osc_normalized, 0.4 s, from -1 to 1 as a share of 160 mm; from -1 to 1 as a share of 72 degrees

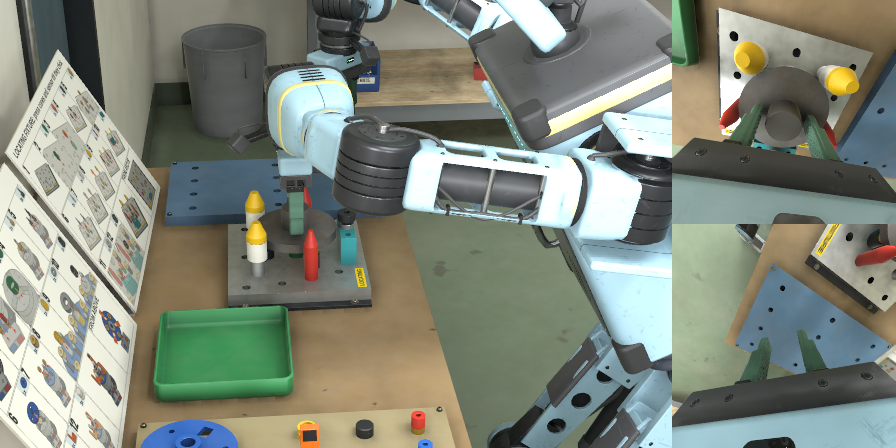R 388 -277 137, 0 0 -100, 72 69 0, 38. L 476 -41 74, 0 0 -100, 0 -100 0, 59. Base. Camera 541 1476 855, -7 -88 -46, -100 9 0

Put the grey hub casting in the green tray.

[0.000, 0.000, 0.000, 0.000, 0.000, 0.000, 0.30, -0.001, 0.000, 0.146, 0.000, 0.000, 0.000, -0.06, 0.000, 0.000, 0.000]
